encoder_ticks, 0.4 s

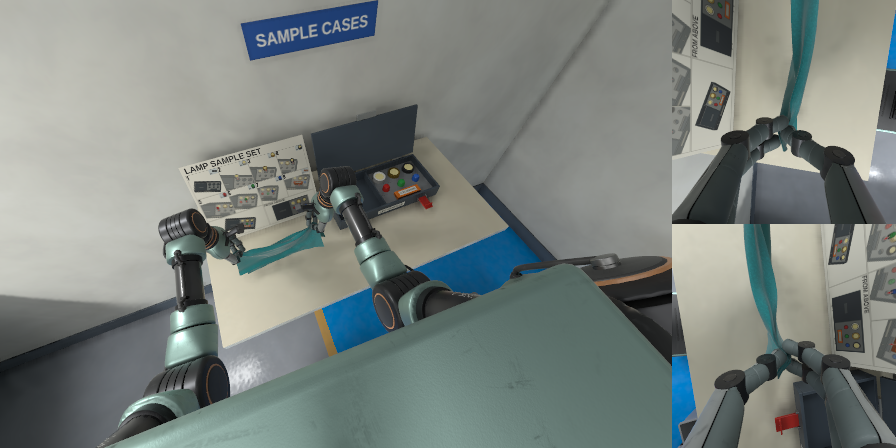R joints 20 -8 76 8 -84 1, 570 -112 180, 19 28 -94, 98 -1 19, 0, tips 0 -6 146, 12 6 148, -12 8 146. L joints 17 -8 80 5 -86 6, 554 126 179, 18 -22 -96, -98 -8 -17, 0, tips 0 5 145, 12 -3 148, -12 -10 145. Torso joints 939. Base. Head -20 57. Camera 120 -24 887, 51 -19 -84, -34 -94 0
2276,1955,2908,2139,1091,2061,0,0,-6,146,12,6,148,-12,8,146,2244,1952,2957,2101,1067,2111,0,0,5,145,12,-3,148,-12,-10,145,939,0,0,2048,1820,2699

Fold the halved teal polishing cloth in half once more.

2392,1957,2721,2130,1218,2063,0,0,11,138,12,-10,140,-12,0,142,2351,1954,2792,2063,1182,2120,0,0,-6,140,12,10,142,-12,-5,143,939,0,0,2048,1820,2699
